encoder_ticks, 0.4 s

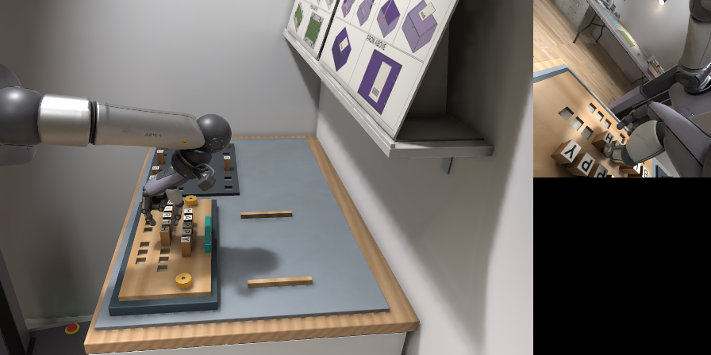R joints 129 57 37 79 -51 -110 -156, 404 -356 93, 0 0 -100, -97 26 0, 17, tips 13 19 104, 13 60 106, 6 36 62, -8 34 55. Torso joints 750. Base. Camera 389 -1061 552, 26 84 -47, 96 -28 3
3513,2701,2465,2942,1466,793,279,17,13,19,104,13,60,106,6,36,62,-8,34,55,750,0,0,2048

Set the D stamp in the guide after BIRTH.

3534,2744,2445,2917,1559,845,478,16,13,19,104,13,60,106,6,37,62,-9,34,55,750,0,0,2048
